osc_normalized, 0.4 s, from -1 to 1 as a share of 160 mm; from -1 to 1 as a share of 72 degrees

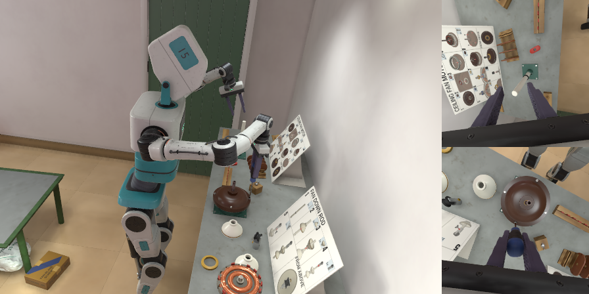R 497 -93 209, 0 0 -100, -24 97 0, 29. L 422 353 320, 39 11 -91, -92 2 -39, 55. Base. Camera 268 -1362 1024, 4 88 -48, 99 1 11

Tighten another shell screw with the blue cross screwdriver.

[-0.002, 0.002, -0.001, 0.003, -0.003, -0.680, 1.00, 0.000, 0.000, 0.000, 0.000, 0.000, 0.000, 0.14, 0.000, 0.000, 0.000]
